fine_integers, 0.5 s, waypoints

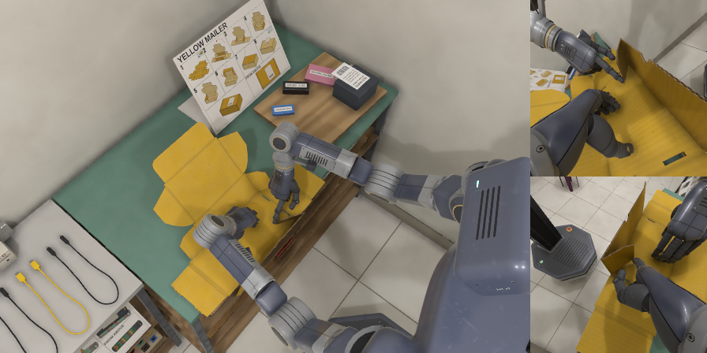R 507 -175 816, -28 -41 -87, -3 91 -42, 0, tips 39 83 86, 17 148 90, 5 40 64, -10 38 59, -21 38 54. L 561 19 797, 9 -1 -100, 3 100 -1, 72, tips 14 -2 124, 20 -89 125, 4 -89 125, -13 -90 122, -27 -91 108. Base. Camera 148 424 2039, 33 -41 -85, -78 -63 0
50706,-17457,81582,-495,-27950,6178,0,3898,8295,8561,1682,14790,8969,533,3977,6422,-965,3789,5912,-2133,3816,5434,56125,1850,79659,463,30540,-147,7157,1354,-214,12380,2010,-8865,12457,422,-8877,12509,-1273,-9019,12164,-2729,-9149,10836,0,0,0

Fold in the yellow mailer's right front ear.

50807,-17414,81524,-478,-27941,6176,0,3899,8277,8576,3744,13486,10482,535,3984,6423,-1008,3753,5873,-2096,3772,5474,55714,2024,78223,544,30664,42,6782,1514,-610,12496,2095,-8820,12534,423,-8882,12512,-1270,-9091,12157,-2724,-9158,10877,-1,-1,0
